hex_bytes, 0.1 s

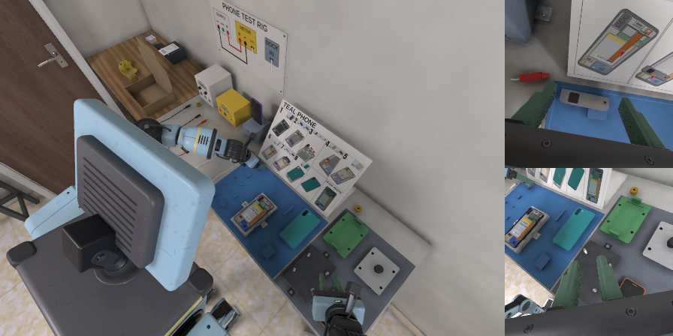R 171 736 90, 6 71 70, 100 0 -9, 22. L -27 911 613, 41 85 32, 63 0 -78, 83. Base. Camera 945, -5 85 53, 100 5 0

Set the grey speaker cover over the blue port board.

800800800800800800CBB8008008008008008003EA800800800
